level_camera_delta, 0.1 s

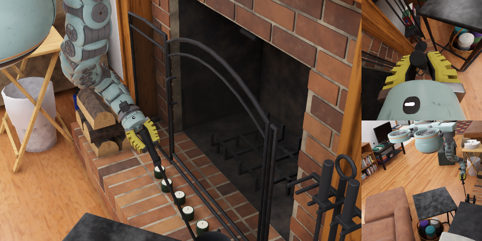R -115 816 1146, 52 48 -70, -85 26 -46, 17. Camera 1624, -1 54 84, 100 3 0

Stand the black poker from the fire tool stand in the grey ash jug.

R500501501500500500489
